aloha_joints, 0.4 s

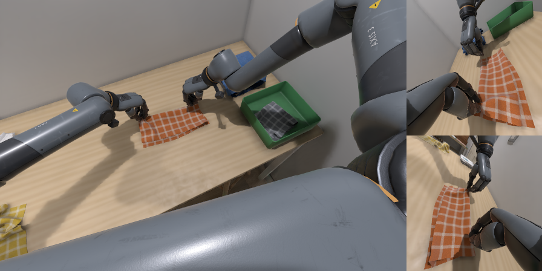R joints 90 50 -133 95 35 8 54, 562 -103 62, 1 -1 -100, 41 91 -1, 0, tips 17 50 121, 24 58 124, 6 49 124, -13 50 121. L joints 39 55 -62 105 62 -40 -2, 551 111 62, 0 0 -100, -56 83 0, 0, tips 17 -40 124, 24 -56 124, 6 -53 126, -13 -48 121. Torso joints 707. Base. Camera 112 -17 662, 44 -12 -89, -26 -96 0
[0.673, 0.964, -1.080, 1.824, 1.084, -0.706, -0.031, 0.00, 0.017, -0.040, 0.124, 0.024, -0.056, 0.124, 0.006, -0.053, 0.126, -0.013, -0.048, 0.121, 1.571, 0.874, -2.319, 1.654, 0.603, 0.135, 0.941, 0.00, 0.017, 0.050, 0.121, 0.024, 0.058, 0.124, 0.006, 0.049, 0.124, -0.013, 0.050, 0.121, 0.707, 0.000, 0.000, 0.000]

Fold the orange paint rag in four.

[0.668, 0.998, -1.064, 1.889, 1.074, -0.731, 0.006, 0.00, 0.020, -0.067, 0.111, 0.024, -0.042, 0.119, 0.006, -0.042, 0.120, -0.013, -0.048, 0.121, 1.620, 0.907, -2.338, 1.717, 0.601, 0.121, 0.961, 0.00, 0.016, 0.045, 0.121, 0.025, 0.061, 0.125, 0.006, 0.051, 0.125, -0.013, 0.052, 0.121, 0.707, 0.000, 0.000, 0.000]
